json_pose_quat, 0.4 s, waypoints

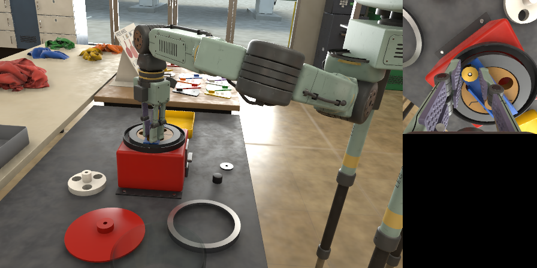R 712 -22 174, 0 0 -100, 80 -60 0, 26. Base. Camera 568 794 554, 1 -91 -42, -100 -4 6
{"arm": {"position": [0.712, -0.022, 0.174], "rotation": [0.000, -0.893, -0.449, -0.003], "gripper": 0.026}, "base": [0.000, 0.000, 0.000]}

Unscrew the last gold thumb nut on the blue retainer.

{"arm": {"position": [0.711, -0.022, 0.176], "rotation": [0.000, -0.999, -0.036, -0.001], "gripper": 0.038}}
